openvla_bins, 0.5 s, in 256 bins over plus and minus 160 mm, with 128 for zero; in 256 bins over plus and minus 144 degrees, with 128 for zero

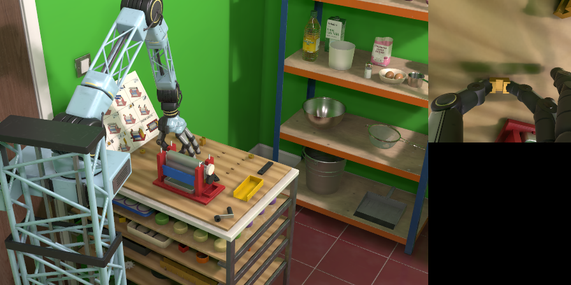R -169 39 2501, 5 87 49, 96 9 -26, 21, tips 0 -24 176, 30 95 177, 0 20 178, -30 95 176. Base. Camera 1347, 0 -86 -51

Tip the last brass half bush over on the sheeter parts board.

128 130 129 128 128 128 11 128 122 130 128 128 128 128 138 132 128 128 128 128 128 128
